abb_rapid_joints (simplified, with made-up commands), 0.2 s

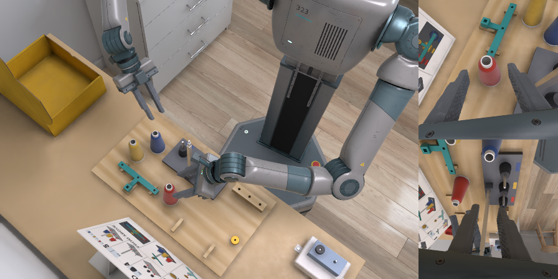R joints -6 90 -15 124 -77 45 132, 430 -369 260, 20 54 -82, -94 34 0, 30. L joints 40 4 -61 91 -138 69 -4, 572 -200 147, 20 -58 -79, -94 -34 1, 64. Torso joints 883. Camera 969 92 1403, -42 -20 -89, -48 88 2
T_ROB_R: MoveAbsJ [-6.5,89.6,-15.2,124.3,-76.7,45.2,131.9], v10, fine, tool0;
T_ROB_R: g_MoveTo 30.1;
T_ROB_L: MoveAbsJ [40.5,4.3,-60.8,91.5,-138.4,68.9,-4.5], v10, fine, tool0;
T_ROB_L: g_MoveTo 63.8;
Set_torso [883.1];

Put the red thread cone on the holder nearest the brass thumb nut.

T_ROB_R: MoveAbsJ [-6.4,89.5,-15.2,124.3,-76.7,45.3,131.9], v10, fine, tool0;
T_ROB_L: MoveAbsJ [40.3,3.9,-61.0,90.5,-138.9,68.0,-4.7], v40, fine, tool0;
